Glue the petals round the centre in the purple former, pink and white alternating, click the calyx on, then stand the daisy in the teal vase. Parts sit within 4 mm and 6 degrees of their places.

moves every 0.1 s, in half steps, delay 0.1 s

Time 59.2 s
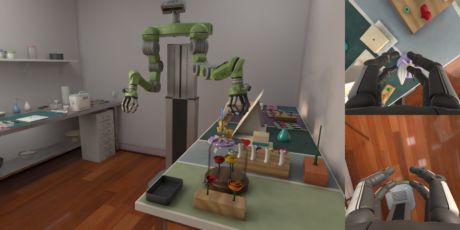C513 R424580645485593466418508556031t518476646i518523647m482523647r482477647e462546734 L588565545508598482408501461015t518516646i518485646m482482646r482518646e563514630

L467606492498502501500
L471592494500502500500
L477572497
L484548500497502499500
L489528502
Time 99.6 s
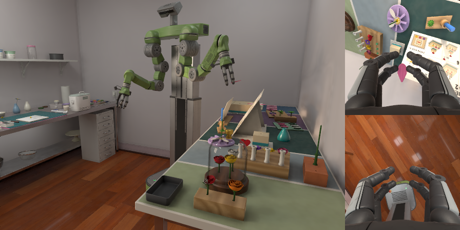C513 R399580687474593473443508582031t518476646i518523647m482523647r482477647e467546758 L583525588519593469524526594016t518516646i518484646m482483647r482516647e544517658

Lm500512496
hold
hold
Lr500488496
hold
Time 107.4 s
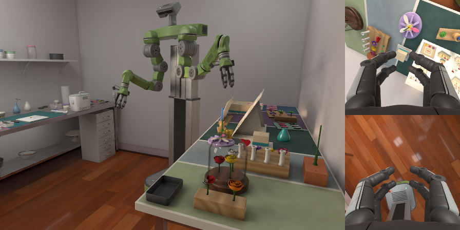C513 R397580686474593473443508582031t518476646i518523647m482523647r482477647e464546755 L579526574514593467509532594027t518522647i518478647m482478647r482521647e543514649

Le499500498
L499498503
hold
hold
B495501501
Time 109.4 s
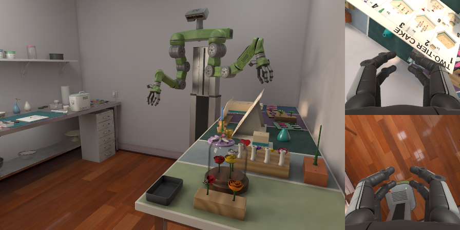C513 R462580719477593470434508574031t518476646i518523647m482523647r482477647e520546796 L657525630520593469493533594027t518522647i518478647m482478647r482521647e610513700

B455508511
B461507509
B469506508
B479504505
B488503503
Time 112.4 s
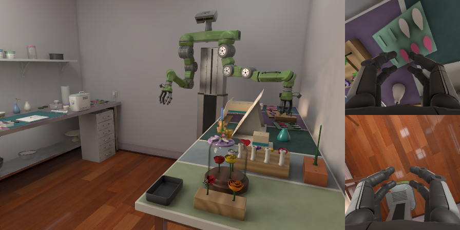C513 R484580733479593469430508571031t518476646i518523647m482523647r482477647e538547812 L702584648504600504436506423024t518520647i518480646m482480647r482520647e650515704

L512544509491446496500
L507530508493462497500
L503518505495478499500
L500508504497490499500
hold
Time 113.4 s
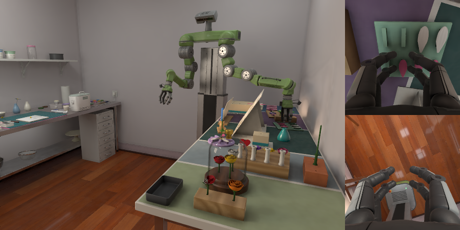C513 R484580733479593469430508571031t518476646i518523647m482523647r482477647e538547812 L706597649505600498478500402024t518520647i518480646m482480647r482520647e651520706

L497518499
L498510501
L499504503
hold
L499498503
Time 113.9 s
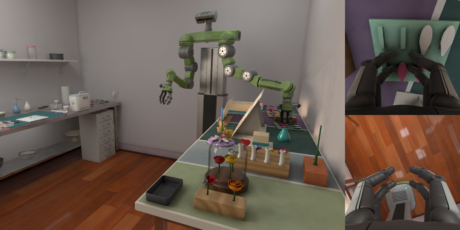C513 R484580733479593469430508571031t518476646i518523647m482523647r482477647e538547812 L705602649505600499479500402024t518520647i518480646m482480647r482520647e652521705

Lt500497500i500502500m500503500r500497500
Lt500498499m500503499r500498499
Lt500498499m500503499r500497499
Lt500498500i500503500m500503500r500498500
Lt500499500i500502500m500502500r500498500
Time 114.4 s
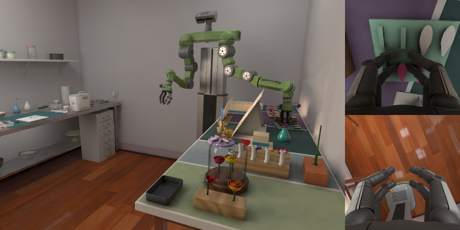C513 R484580733479593469430508571031t518476646i518523647m482523647r482477647e538547812 L705602649505600499479500402020t518518646i518482646m482482646r482518646e652521705

hold
hold
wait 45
L499492503
L499486503
L499482503
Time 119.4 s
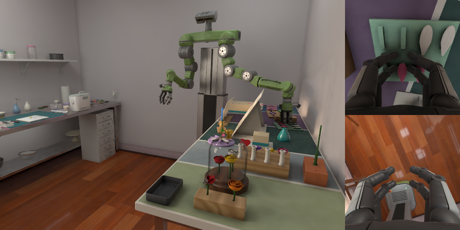C513 R484580733479593469430508571031t518476646i518523647m482523647r482477647e538547812 L705601649505600499479500402018t518517646i518483646m482482647r482518647e652521706

L498476504501502497500
L492462507502510496500
L486448508502518496500
L479432512503530493500
L474418518504542491500
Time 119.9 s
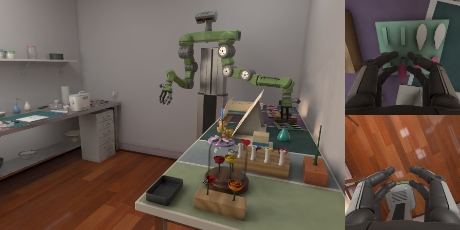C513 R484580733479593469430508571031t518476646i518523647m482523647r482477647e538547812 L704593650507600499472501404018t518517646i518483646m482482647r482518647e649519708

L468402524504552488500e460496534
L463392527504558488500e457496538
L461388528503560486500e459492537
L463388527502560487500e465490535
L463388527499560487500e469498533
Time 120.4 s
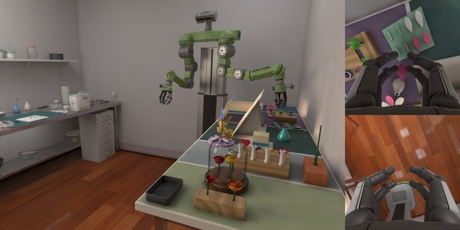C513 R484580733479593469430508571031t518476646i518523647m482523647r482477647e538546812 L695566655518598496431510428018t518517646i518483646m482482647r482518647e637518718

Re499504498 L463388527499560487500e478510525
Re500498500 L463390527497558488500e485508518
Re501494502 L466394525496556489500e492496514
Re501494502 L472410524497550490500e496490509
L477426521496540493500e500486507
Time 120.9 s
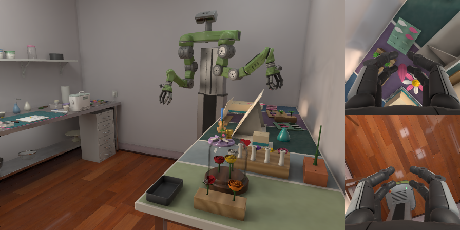C513 R484580733479593469430508571031t518476646i518523647m482523647r482477647e538546812 L686537662525595480406519473018t518517646i518483646m482482647r482518647e630519725

L485450514498526497500e500486504
L491470508499516498500
L495486503500508500500
hold
hold
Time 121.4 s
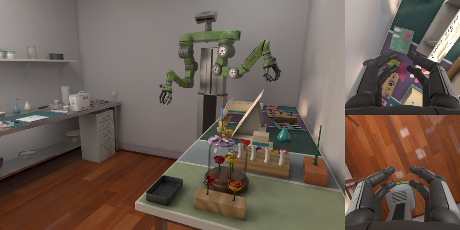C513 R484580733479593469430508571031t518476646i518523647m482523647r482477647e538545812 L682525664524593473403523495018t518517646i518483646m482482647r482518647e630516727

hold
hold
B502500499
B508498498
B516497496
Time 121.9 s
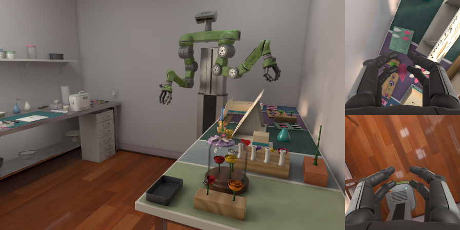C513 R484580733479593469430508571031t518476646i518523647m482523647r482477647e538545812 L681525664523593473403523495018t518517646i518483646m482482647r482518647e630516726

B524495494
B531493492
B538491491
B544490489
B549489488
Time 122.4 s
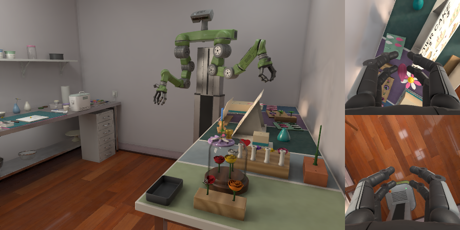C513 R470580724478593470432508573031t518476646i518523647m482523647r482477647e528545804 L666525650523593472403523498018t518517646i518483646m482482647r482518647e618516716

B553489487
B556488486
B558487485
B560486484
B561486484
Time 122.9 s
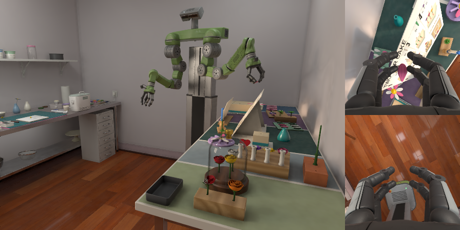C513 R444580710476593471436508577031t518476646i518523647m482523647r482477647e507545787 L636525625521593471403523503018t518517646i518483646m482482647r482518647e592516694

B560486485
B557487486
B553488486
B549489487
B544491489
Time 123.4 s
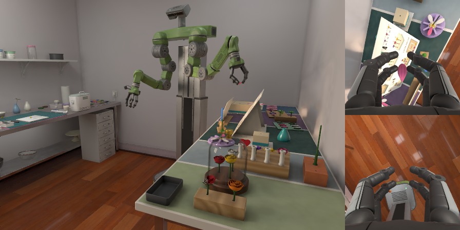C513 R415580696475593473441508580031t518476646i518523647m482523647r482477647e483545769 L601525601520593470403523508018t518517646i518483646m482482647r482518647e562516672

B539492490
B532493492
B525494494
L503498505 B517496496
B509498497
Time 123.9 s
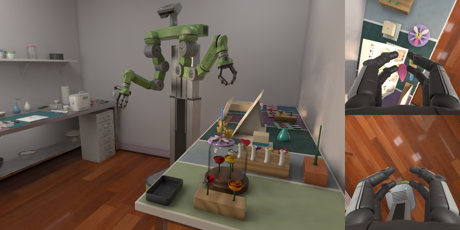C513 R399580689474593473443508582031t518476646i518523647m482523647r482477647e467545759 L582525588519593469403523511018t518517646i518483646m482482647r482518647e543516659

hold
hold
hold
hold
hold
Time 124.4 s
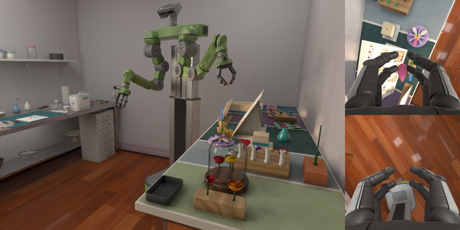C513 R399579689474593473444508582031t518476646i518523647m482523647r482477647e466545758 L582525588518593469403523511018t518517646i518483646m482482647r482518647e541516658

hold
hold
hold
hold
L498506501501506502500
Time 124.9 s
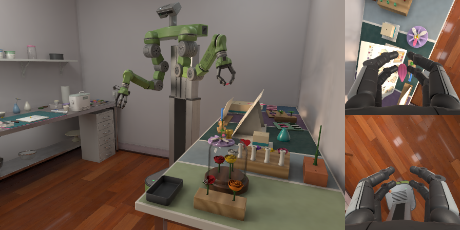C513 R398580688474593473444508582031t518476646i518523647m482523647r482477647e465545758 L581525587519593469403523512018t518517646i518483646m482482647r482518647e541516658

L492518498503514501500
L483534491504526502500
L474552488507540503500
L466570483511554503500
L459584478513566502500e497528495
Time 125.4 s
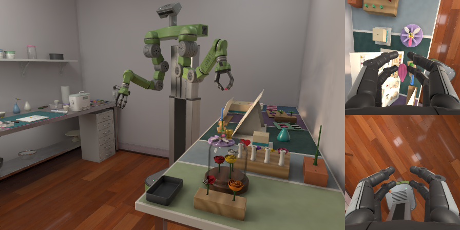C513 R398580689474593473444508582031t518476646i518523647m482523647r482477647e465545758 L577534585510595470409520536018t518517646i518483646m482482647r482518647e541520657

L456596478514574501500e495522496
Re500498500 L456600478513576499500e496526489
Re500496500 L456598478514576496500e498536480
L454598479513578494500
L455598480512578493500
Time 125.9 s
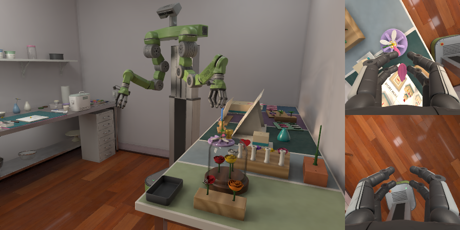C513 R398580689474593473444508582031t518476646i518523647m482523647r482477647e465545758 L563564578493599486460511591018t518517646i518483646m482482647r482518647e540530653

L456598482511576491500
L459596483510574489500
L463590485507570489500
L469576488504560491500
L476558491502548492500
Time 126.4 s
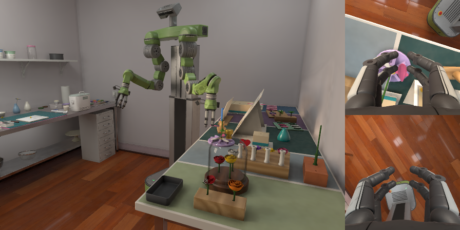C513 R398580688474593473444508582031t518476646i518523647m482523647r482477647e465545758 L553587573496600498521502598018t518517646i518483646m482482647r482518646e537538648

L485536495500532493500
L492522498500518496500
L496510500499508498500
hold
hold
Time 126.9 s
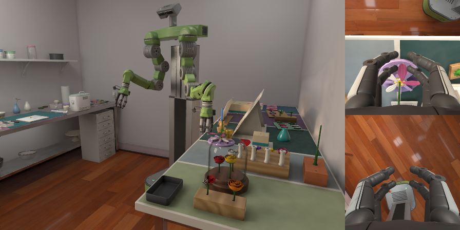C513 R398580688474593473444508582031t518476646i518523647m482523647r482477647e465545758 L550596571501600500541500591018t518517646i518483646m482482647r482518647e535542646

hold
L503500501
L505502497
L511506491
L513512487499500498500
L513514487
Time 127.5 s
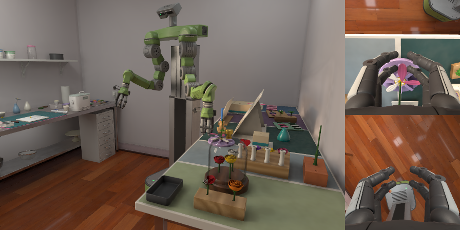C513 R398580689474593473444508582031t518476646i518523647m482523647r482477647e465545758 L552596570500600500541500591018t518517646i518483646m482482647r482518647e536542645

L511512491
L507508496
L501506502
hold
hold
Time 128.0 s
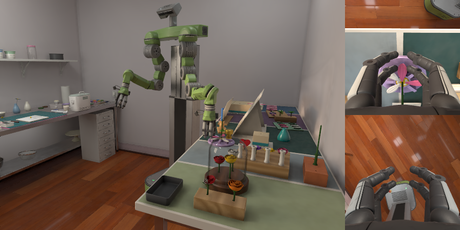C513 R398580688474593473444508582031t518476646i518523647m482523647r482477647e465545758 L554600567501600500541500591018t518517646i518483646m482482647r482518647e536542643

Lt500501501i500498500m500500499r500499500
L501498502t500503501i500496500m500498500r500502500
Lt500504500i500495500m500496500r500503500
Lr500504500
Lt500502500r500502500
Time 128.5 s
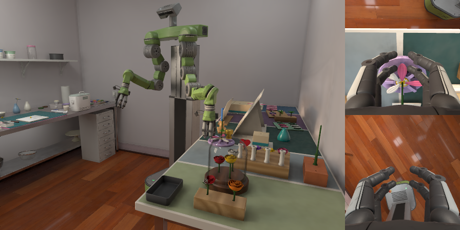C513 R398580688474593473444508582031t518476646i518523647m482523647r482477647e465545758 L554600567501600499541500591023t518520647i518480646m482480646r482519647e536542643

Lr500501500
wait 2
L499492503
L499488503
L499484503
L500478504498498501500t500497500i500502500m500503500r500497500
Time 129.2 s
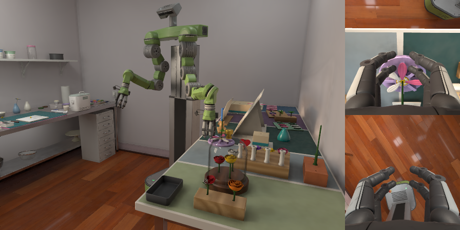C513 R398580688474593473444508582031t518476646i518523647m482523647r482477647e465545758 L554599567501600499541500591027t518522647i518478646m482478647r482521647e536542643

L504464507496498500500t500498499m500503499r500497499
L512450509495498499500t500498499
L521432511492498495500t500498500i500503500m500502500r500498500
L529418513490498495500t500499500i500502500r500498500
L534404514488498496500m500501500
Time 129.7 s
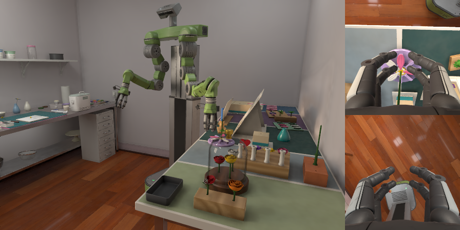C513 R398580688474593473444508582031t518476646i518523647m482523647r482477647e465545758 L557588569503600495540503592022t518519646i518480646m482481646r482519646e537540645

L539394514486496497500
Re500498500 L540390516485496495500t500499500i500502500m500501500r500499500e513476502
L540390516487496494500t500499501i500501501r500500501e514470501
Re499506498 L542390515487496494500t500499500i500502500m500501500r500499500e512450504
L542390515487496494500i500499500r500501500
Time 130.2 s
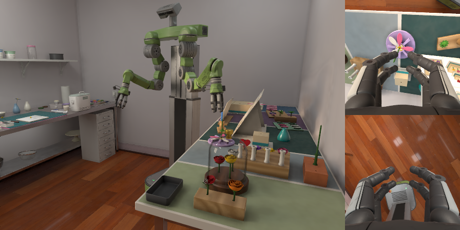C513 R398580689474593473444508582031t518476646i518523647m482523647r482477647e466544758 L567560572508598482538514592019t518518646i518483647m482482646r482517646e539534648

L540392516487496494500i500499500
L537394515487498494500i500499500r500501500
L532412514488498496500
L525430511491498496500
L516452507493498497500
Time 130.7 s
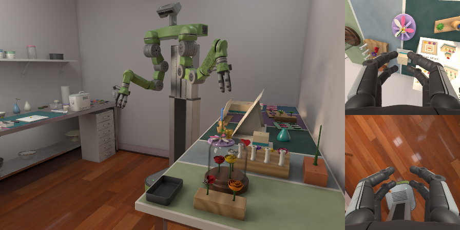C513 R398580689474593473444508582031t518476646i518523647m482523647r482477647e465545758 L577532575514594470536523590019t518517646i518482647m482483646r482518646e543520649

L510470505496498498500
Re500502500 L504486502e497482507
hold
L499498503
hold
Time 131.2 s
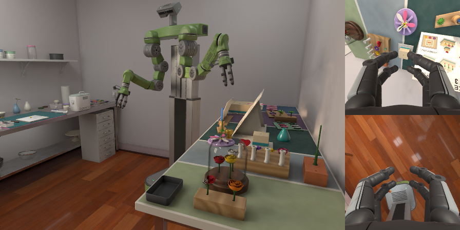C513 R398580689474593473444508582031t518476646i518523647m482523647r482477647e465546758 L580525575516593468535525590019t518517646i518482647m482483646r482518646e544515649

hold
B494502502
B483505505
B470508508
B459511511
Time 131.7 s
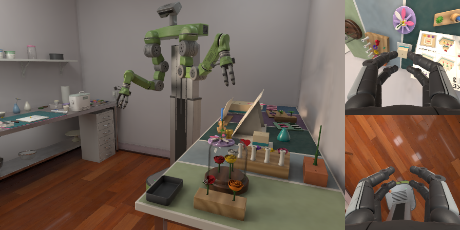C513 R401581689475593473443508582031t518476646i518523647m482523647r482477647e468546759 L584525578517593468535525590019t518517646i518482647m482483646r482518646e547515651

B451513514
B444515517
B440516518
B439517517
B441516517
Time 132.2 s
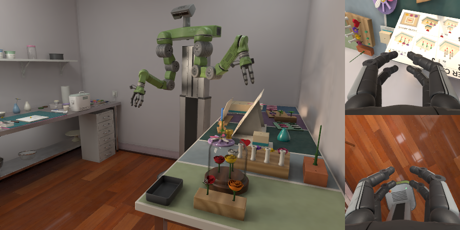C513 R431579700476593472438508578031t518476646i518523647m482523647r482477647e490546772 L620525600518593469529526592019t518517646i518482647m482483646r482518646e575515668

B445514516
B452513514
B460511511
B471508509
B483505506
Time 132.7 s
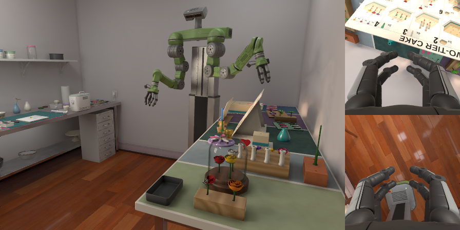C513 R457579711477593470434508575031t518476646i518523647m482523647r482477647e513546786 L651525620519593469524526593019t518517646i518482647m482483646r482518646e603515687

B494502502
hold
B500500500
B498500501
B496501501
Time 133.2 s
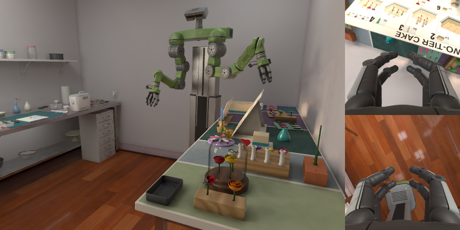C513 R458580710478593470434508574031t518476646i518523647m482523647r482477647e516546788 L652525621520593470524525594019t518517646i518482647m482483646r482518646e608515691

B495501501
B494502501
B494502502
B493502502
B493502502
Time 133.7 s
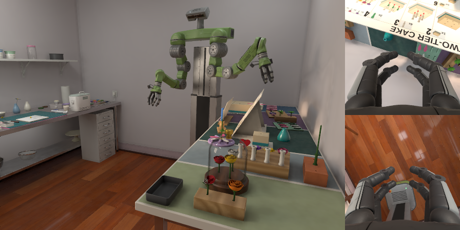C513 R462580712478593470433508574031t518476646i518523647m482523647r482477647e518546790 L657525625520593470523526594019t518517646i518482647m482483646r482518646e610515692

L497498502 B492502502
B492502502
B491502503
B491503503
B490503503
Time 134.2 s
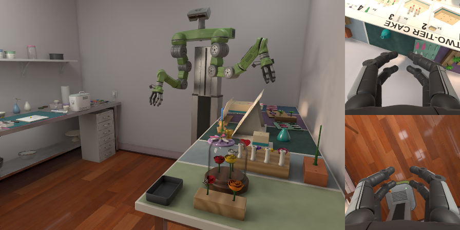C513 R465580714478593470432508573031t518476646i518523647m482523647r482477647e522546792 L661525628520593470522525594019t518517646i518482647m482483646r482518646e614515696

B490503503
B490503503
B490503503
B490503503
B490503503
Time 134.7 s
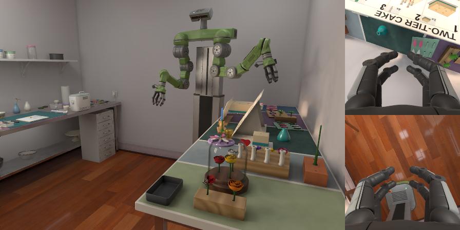C513 R470580716478593470432508573031t518476646i518523647m482523647r482477647e526546795 L667525633520593470521525594019t518517646i518482647m482483646r482518646e620515700

B489503503
B490503503
B490503503
B491502502
B491502502
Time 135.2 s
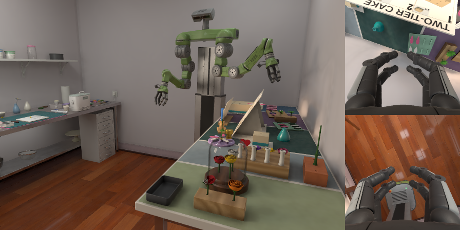C513 R476580719479593469431508572031t518476646i518523647m482523647r482477647e530546798 L674525637521593471520525595019t518517646i518482647m482483646r482518646e625515704

B491502502
B492503503
B493502502
B493502502
B494502502
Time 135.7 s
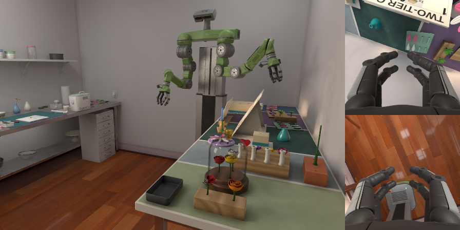C513 R480580721479593469430508571031t518476646i518523647m482523647r482477647e534546800 L678525641521593471519525595019t518517646i518482647m482483646r482518646e629515707

B495502502
B496501501
B496501501
B497501501
hold
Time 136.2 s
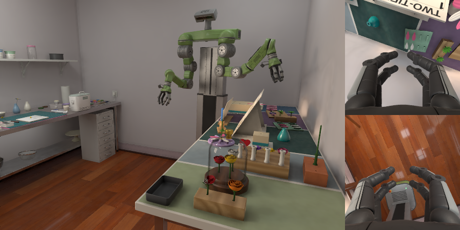C513 R482580722479593469430508571031t518476646i518523647m482523647r482477647e536546802 L681525643521593471519525595019t518517646i518482647m482483646r482518646e632515709

B499500500
hold
hold
hold
hold
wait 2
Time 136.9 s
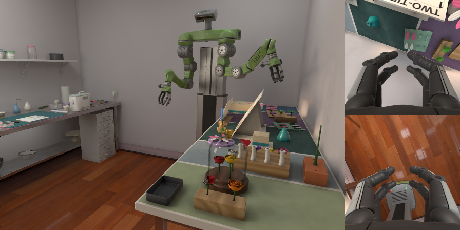C513 R482580722479593469430508571031t518476646i518523647m482523647r482477647e536546802 L681525643521593471519525595019t518517646i518482647m482483646r482518646e632515710

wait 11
L499500503
L502508503501500502500
L505520504
L510542505505502504500
L517564509509502506500
L523588512511502507500e506528506
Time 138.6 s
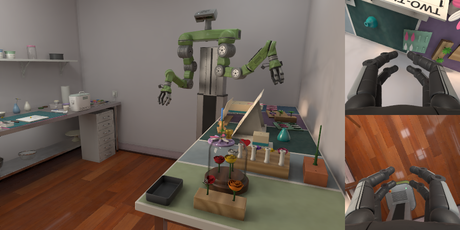C513 R482580722479593469430508571031t518476646i518523647m482523647r482477647e536546802 L682530644519594472519524595019t518517646i518482647m482483646r482518646e633517710

L526604512511502507500
L528612511514502508500
L531614512514502508500
L529616513512502509500
L529614513512502509500
